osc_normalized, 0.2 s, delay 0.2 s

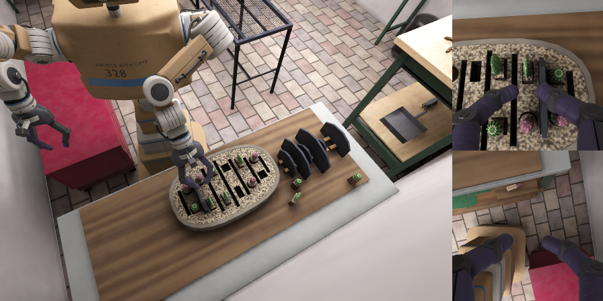R 367 -250 222, 24 0 -97, 0 -100 0, 31, tips 0 -24 146, 0 24 147. L 565 165 176, 53 20 -83, 28 -96 -5, 18, tips 0 18 146, 0 -17 146. Base. Camera 821 168 872, -44 12 -89, 22 97 3

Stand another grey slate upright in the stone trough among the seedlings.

[0.002, 0.001, -0.001, 0.000, 0.000, 0.000, 0.51, 0.000, 0.000, 0.000, 0.000, 0.000, 0.000, -0.052, 0.280, -0.024, 0.000, 0.000, 0.000, 0.70, 0.000, 0.000, 0.000, 0.000, 0.000, 0.000, 0.000, 0.000, 0.000]
